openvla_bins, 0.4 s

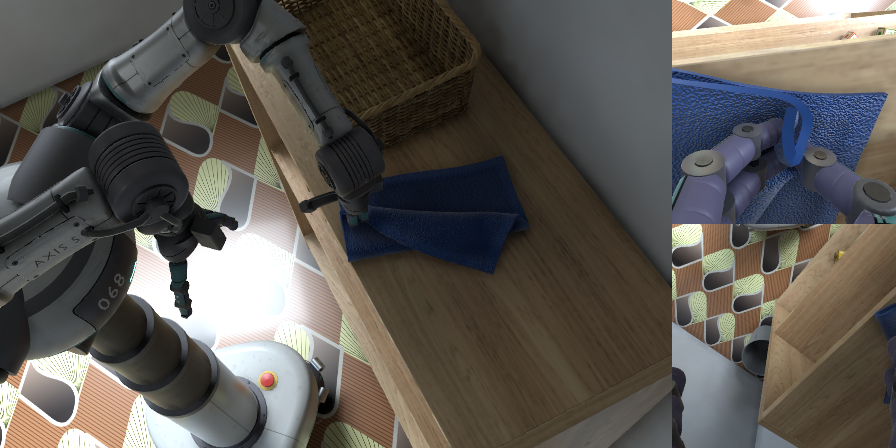R -129 40 698, 14 46 88, 33 -86 40, 83, tips 0 -50 96, 8 49 97, -8 49 97. L 25 -19 960, 5 30 95, -28 -91 30, 0, tips 0 6 96, 8 -4 98, -8 -2 98. Camera 1871, -14 -46 -88

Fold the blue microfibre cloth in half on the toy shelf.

128 128 128 128 128 128 255 128 128 128 128 128 128 128 128 128 127 127 134 128 128 128 0 128 131 129 128 125 129 128 125 129
